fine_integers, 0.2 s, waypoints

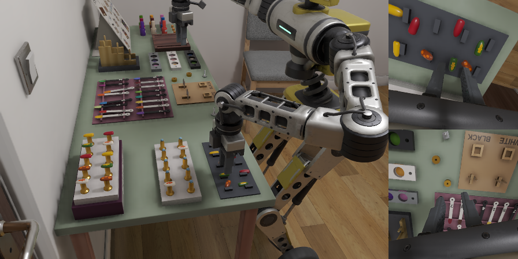R 360 -350 182, 0 0 -100, -26 97 0, 27. L 374 257 48, -1 0 -100, -3 100 0, 27. Base. Camera 627 886 636, -21 -79 -57, -97 25 1
36043,-34959,18218,-4087,31121,-3,2739,37370,25747,4836,424,-31357,-1,2715,0,0,0

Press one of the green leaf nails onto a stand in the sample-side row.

36024,-34970,18230,-4085,31121,-1,2739,37370,25748,4236,419,-31357,3,2715,21,-1,-3
